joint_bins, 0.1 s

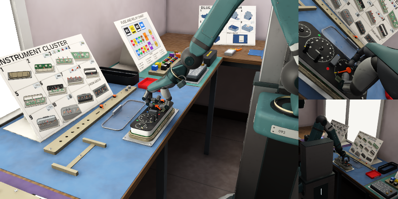R joints 87 16 135 -10 0, 96 -451 43, 0 -3 -100, 5 -100 3, 11, tips 18 29 106, 17 65 108, 6 44 74. Torso joints 506. Base. Camera 932 -103 514, -82 -37 -43, -41 91 -1

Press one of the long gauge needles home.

127 128 128 128 129 30 128 128 128 128 128 128 128 128 128 128 128 128 128
